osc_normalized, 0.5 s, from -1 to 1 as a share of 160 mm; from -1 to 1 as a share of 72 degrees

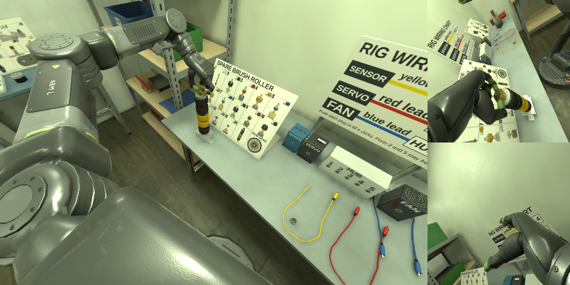R 411 -298 438, 46 89 0, 82 -42 39, 96, tips 15 -12 123, 21 106 124, 4 106 125, -13 107 122, -28 104 102. L 487 356 255, 1 0 -100, -2 100 0, 13, tips 18 -27 107, 17 -65 109, 6 -45 63, -10 -42 56, -22 -42 51. Base. Head 31 52. Camera 56 40 624, 53 32 -79, 52 -85 0

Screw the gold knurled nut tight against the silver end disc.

[0.003, -0.007, -0.003, 0.000, 0.000, 0.000, -1.00, 0.000, 0.000, 0.000, 0.000, 0.000, 0.000, 0.000, 0.000, 0.000, 0.000, 0.000, 0.000, 0.000, 0.000, 0.000, 0.001, -0.017, 0.007, 0.001, 0.000, -0.542, 1.00, -0.013, 0.156, 0.078, -0.034, -0.147, 0.104, 0.000, 0.000, 0.000, 0.001, 0.002, -0.003, 0.000, 0.000, 0.000, 0.000, 0.000, 0.000, 0.000, 0.000]
